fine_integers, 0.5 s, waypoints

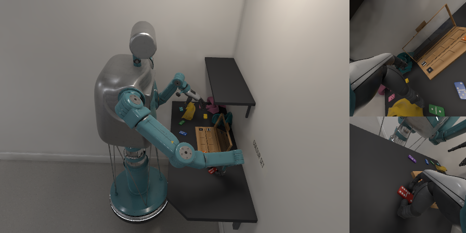R 480 -223 1, 0 0 -100, -60 80 0, 23, tips 16 21 106, 17 73 107, 6 44 74. L 379 157 148, 0 0 -100, -100 0 0, 96, tips 15 12 123, 21 -106 124, 4 -106 125. Base. Camera 262 -981 961, 0 79 -61, 100 2 3
48036,-22319,89,-9995,29776,-40,2261,1642,2089,10616,1659,7332,10734,626,4369,7417,37895,15710,14829,22214,-22210,-13,9600,1514,1198,12310,2122,-10566,12424,411,-10620,12530,0,0,0

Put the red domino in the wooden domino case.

47958,-22297,-744,-9996,29772,-37,2298,1716,2045,10621,1661,7340,10731,556,4365,7400,37891,15702,14832,22214,-22210,-13,9600,1514,1198,12310,2122,-10566,12424,411,-10620,12530,-26,8,0
